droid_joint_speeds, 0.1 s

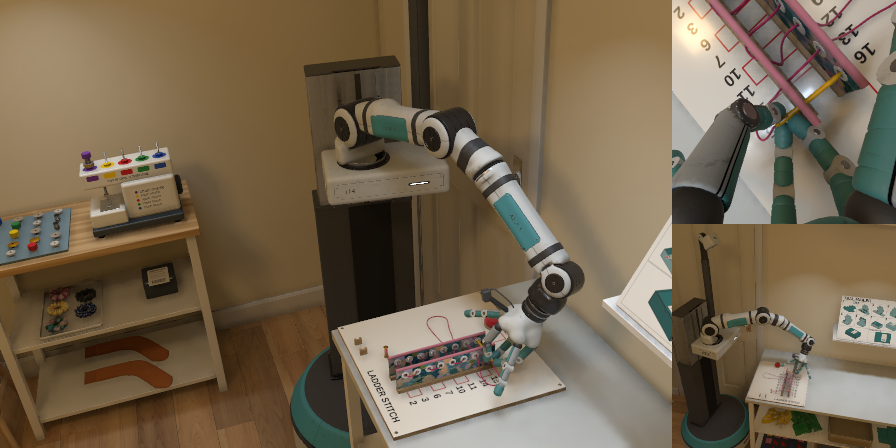R joints -29 72 56 -23 77 -56, 627 202 47, -16 -51 -84, -13 86 -50, 7, tips 0 -11 147, 111 -36 131, 7 9 147, -7 9 147, -110 -36 132. Torso joints 738. Base. Camera 1838 -166 1095, -88 4 -48, 9 99 -9

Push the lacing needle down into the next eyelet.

[0.00, 0.00, 0.00, 0.00, 0.00, 0.00, 0.91, 0.000, 0.000, 0.000, 0.000, 0.000, 0.000, 0.000, 0.000, 0.000, 0.000, 0.000, 0.000, -0.009, 0.000, -0.009, 0.000, 0.000, 0.000, 0.00]
